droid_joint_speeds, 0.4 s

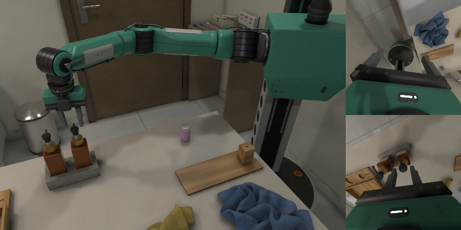R joints 120 77 -112 58 -88 99 -41, 506 -782 217, 0 0 -100, -35 94 0, 38. L joints 122 20 -96 84 -61 98 -115, 572 45 374, 0 0 -100, 0 -100 0, 110. Torso joints 563. Base. Camera 1118 -375 740, -79 -12 -60, -14 99 -1

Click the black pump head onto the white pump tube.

[0.38, 0.13, 0.06, 0.37, -0.12, 0.39, 0.24, 0.65, 0.00, 0.00, 0.00, 0.00, 0.00, 0.00, 0.00, 0.00, 0.000, 0.000, 0.000, 0.000]
